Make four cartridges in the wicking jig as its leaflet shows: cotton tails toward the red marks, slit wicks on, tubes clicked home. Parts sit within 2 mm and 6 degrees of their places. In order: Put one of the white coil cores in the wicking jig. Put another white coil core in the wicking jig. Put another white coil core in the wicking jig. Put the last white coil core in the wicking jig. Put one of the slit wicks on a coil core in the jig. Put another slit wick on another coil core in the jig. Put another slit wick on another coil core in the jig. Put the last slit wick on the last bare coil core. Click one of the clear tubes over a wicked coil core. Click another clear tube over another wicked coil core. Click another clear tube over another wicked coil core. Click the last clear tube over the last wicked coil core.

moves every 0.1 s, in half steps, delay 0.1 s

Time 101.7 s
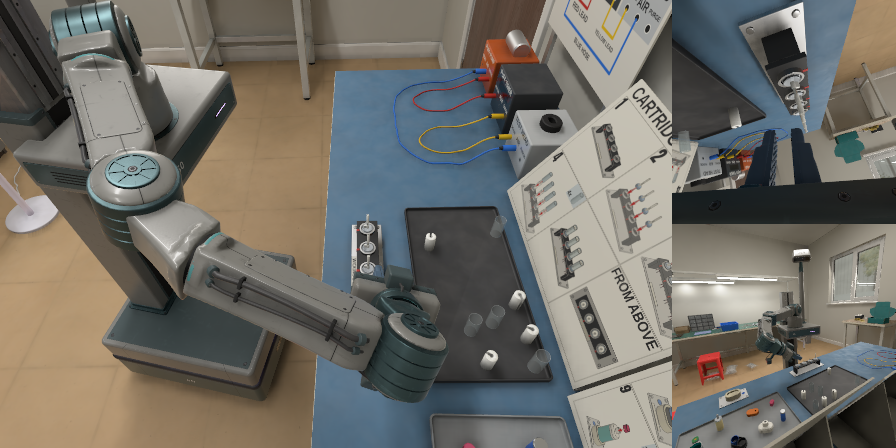C548 R512638345502557582406474521013e437587340

R528502485508566544503
R528502485511566544500
R528502485514566543500
R528502485515566542500
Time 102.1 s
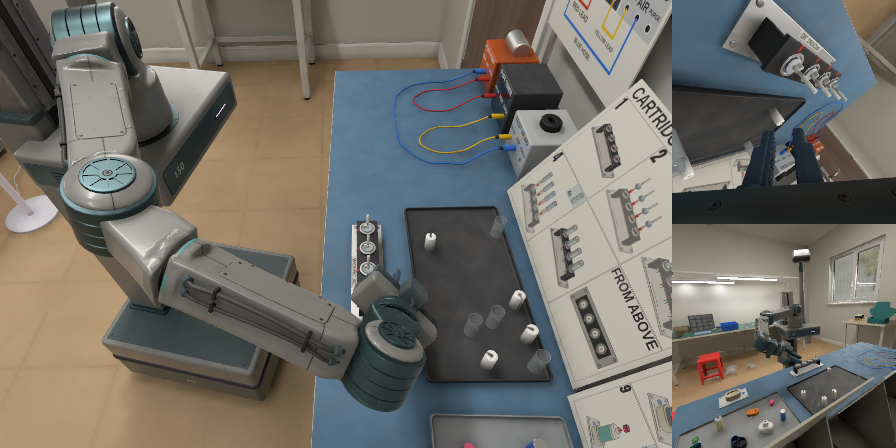C548 R518639342520557579432450553016e431585337

R525502485520566540503
R524502484521566539500e461486488
R524504484524566539500
R525502485525566538500
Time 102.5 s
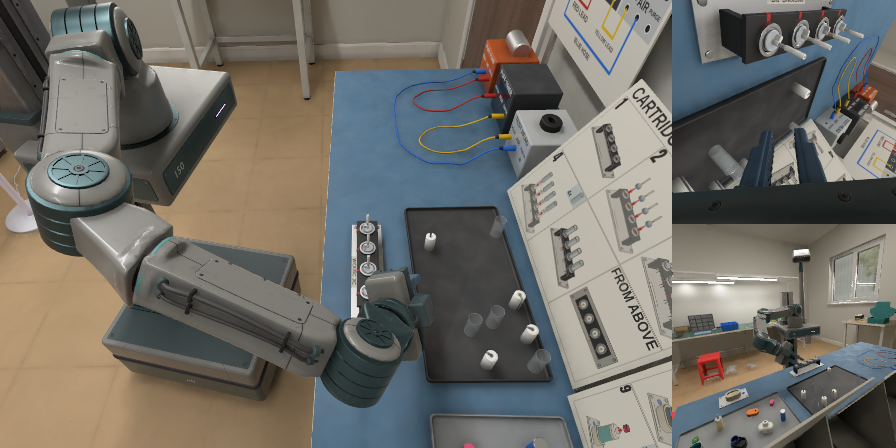C548 R523640339539557572480429567019e424582335

R525502485528566535503
R522502485529566533500
R521504484532566530500
R522504482533566529500
